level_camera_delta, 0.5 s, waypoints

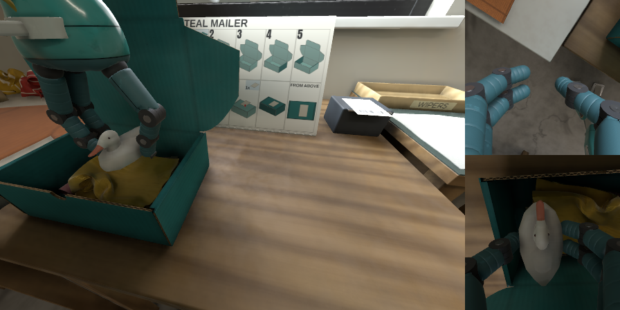R -137 116 172, 1 100 -1, -98 1 19, 40, tips 0 -30 145, 12 26 146, -12 28 146. L -420 104 57, -11 98 14, 95 6 31, 26, tips 0 22 146, 12 -21 147, -12 -21 147. Base. Head -12 38. Camera 239, 0 61 79, 100 0 0

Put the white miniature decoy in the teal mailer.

R467552505500500501485t500522493i500483494m500483496 L500500500500500500501t500500500i500500500m500500500 B500500500
